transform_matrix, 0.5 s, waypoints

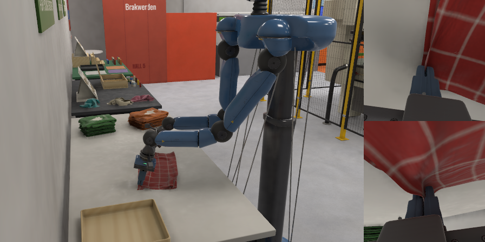R 511 -336 24, 55 -25 -80, 42 91 0, 6. L 604 8 28, 25 -5 -97, -94 21 -26, 2. Base. Camera 830 1440 800, -27 -91 -31, -96 29 0
right matrix: -0.726 0.416 0.547 0.511 0.334 0.909 -0.249 -0.336 -0.601 0.002 -0.799 0.024; gripper: 0.006
left matrix: -0.213 -0.944 0.250 0.604 -0.977 0.206 -0.053 0.008 -0.002 -0.256 -0.967 0.028; gripper: 0.002
base: 0.000 0.000 0.000

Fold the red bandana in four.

right matrix: -0.726 0.416 0.547 0.512 0.333 0.909 -0.249 -0.336 -0.601 0.002 -0.799 0.024; gripper: 0.007
left matrix: -0.214 -0.940 0.265 0.608 -0.977 0.207 -0.056 0.009 -0.002 -0.271 -0.963 0.024; gripper: 0.000
